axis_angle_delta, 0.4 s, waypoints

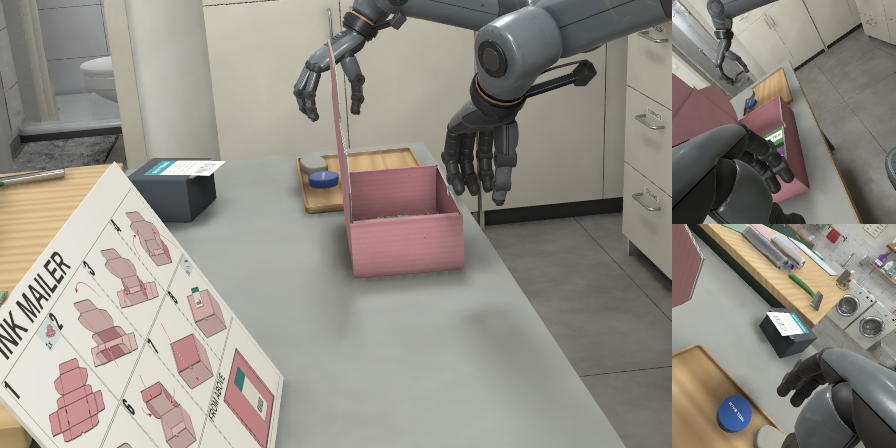R 545 -343 907, 1 2 -100, 97 26 2, 60, tips 17 8 124, 27 85 125, 6 85 125, -16 85 121. L 359 171 917, 0 0 -100, -28 96 0, 31, tips 17 -23 124, 26 -71 124, 6 -71 124, -15 -71 121. Base. Camera 555 1355 1321, 0 -94 -35, -100 3 -7

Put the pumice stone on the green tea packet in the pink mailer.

right position: 3.4 -3.3 -3.7; rotation: -0.03 -0.03 -1.00 11.4; gripper: 6.0; thumb: 0.0 0.0 0.0; index: 0.0 0.0 0.0; middle: 0.0 0.0 0.0; ring: 0.0 0.0 0.0
left position: 0.0 0.0 0.0; gripper: 3.1; thumb: 0.0 0.0 0.0; index: 0.0 0.0 0.0; middle: 0.0 0.0 0.0; ring: 0.0 0.0 0.0
base: 0.0 0.0 0.0
